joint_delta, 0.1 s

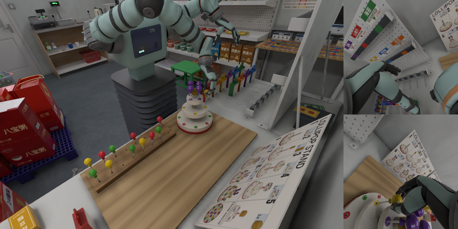R joints 124 11 -116 88 117 -87 143, 456 29 197, -9 -20 -98, 92 -40 0, 19, tips 13 22 105, 18 55 106, 3 54 105. L joints 111 74 -84 130 117 -115 147, 420 202 357, 0 0 -100, -87 -50 0, 81, tips 13 10 103, 18 -89 104, 3 -90 105. Torso joints 295. Base. Camera 838 -525 577, -60 52 -61, 69 72 -7

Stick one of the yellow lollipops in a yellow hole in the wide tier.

R495495497497496503502485t501512497i499492498m500496499 B500500500
